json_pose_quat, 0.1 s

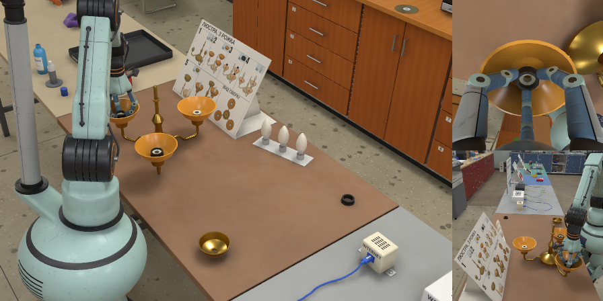R 335 366 108, -1 0 -100, -37 -93 0, 33, tips 0 -25 146, 21 12 146, -22 11 146. Base. Camera -629 -1047 1150, 59 56 -58, 69 -72 0
{"arm": {"position": [0.335, 0.366, 0.108], "rotation": [0.001, -0.982, 0.190, 0.004], "gripper": 0.033, "thumb": [0.000, -0.025, 0.146], "index": [0.021, 0.012, 0.146], "middle": [-0.022, 0.011, 0.146]}, "base": [0.000, 0.000, 0.000]}

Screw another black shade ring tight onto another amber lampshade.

{"arm": {"position": [0.335, 0.366, 0.107], "rotation": [0.000, -0.989, 0.149, 0.004], "gripper": 0.037, "thumb": [0.000, -0.028, 0.146], "index": [0.024, 0.014, 0.146], "middle": [-0.024, 0.012, 0.146]}}
